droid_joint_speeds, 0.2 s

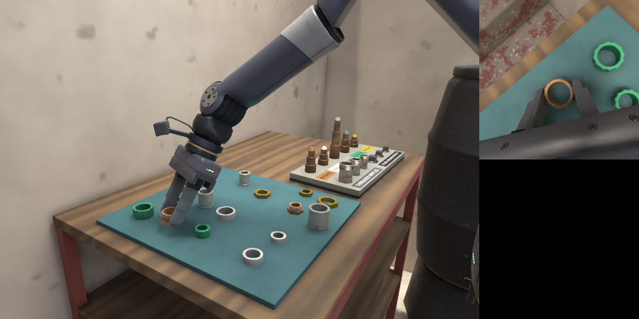R joints -13 61 66 39 40 99, 646 231 864, 20 46 -86, 92 -40 0, 39. Torso joints 530. Base. Camera 204 628 1168, 55 -77 -32, -81 -59 0

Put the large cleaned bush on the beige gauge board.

[0.22, -0.44, 0.50, -0.01, -0.18, 0.23, 0.73, 0.000, 0.000, 0.000, 0.00]
